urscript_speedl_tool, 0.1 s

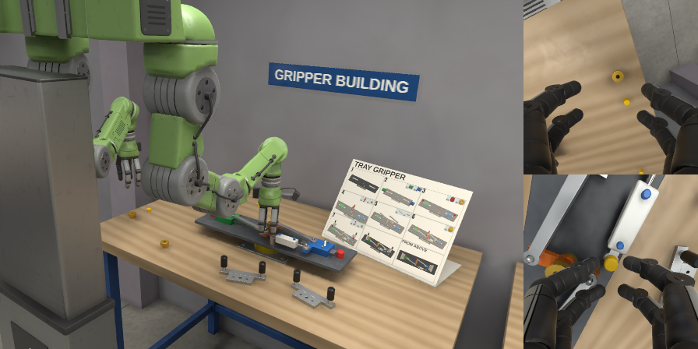R 44 585 1203, 0 100 0, -12 0 -99, 25, tips 18 -19 147, 18 22 146, -18 16 146, -18 -14 146. L -458 523 1440, 0 100 0, -56 0 83, 66, tips 18 41 147, 18 -41 147, -18 -41 147, -18 41 147. Base. Camera 1534, 1 32 95, 100 -4 0

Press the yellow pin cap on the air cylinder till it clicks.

speedl(in_tool([0.000, 0.000, 0.000, 0.00, 0.00, 0.00]), a=5) # right
rq_move(204) # right
set_thumb([0.000, 0.000, 0.000]) # right
set_index([0.000, -0.024, 0.002]) # right
set_middle([0.000, 0.000, 0.000]) # right
set_ring([0.000, -0.003, 0.009]) # right
speedl(in_tool([0.000, 0.000, 0.000, 0.00, 0.00, 0.00]), a=5) # left
rq_move(120) # left
set_thumb([0.000, 0.000, 0.000]) # left
set_index([0.000, 0.000, 0.000]) # left
set_middle([0.000, 0.000, 0.000]) # left
set_ring([0.000, 0.000, 0.000]) # left
set_base([0.000, 0.000, 0.00])
